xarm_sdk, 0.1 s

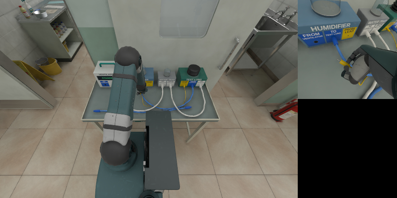R 21 -533 76, 47 -3 -88, -71 -61 -36, 1, tips 18 34 106, 19 56 108, 7 45 63. Base. Head -90 54. Camera -60 100 885, 0 -58 -81, -100 0 0
arm.set_servo_cartesian([21.5, -533.4, 75.7, -158.0, -17.6, -56.4])
arm.set_gripper_position(9)
arm.move_thumb(17.5, 34.4, 105.9)
arm.move_index(18.7, 56.0, 107.9)
arm.move_middle(6.5, 44.7, 62.7)
base.move(0.0, 0.0, 0.0)
head.move(-89.9, 54.4)

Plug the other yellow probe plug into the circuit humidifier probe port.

arm.set_servo_cartesian([2.2, -542.6, 75.2, -154.2, -16.7, -65.5])
arm.set_gripper_position(0)
arm.move_thumb(18.5, 42.5, 101.4)
arm.move_index(20.6, 46.3, 102.6)
arm.move_middle(6.5, 44.3, 63.3)
base.move(0.1, 0.0, 0.0)
head.move(-89.8, 54.4)
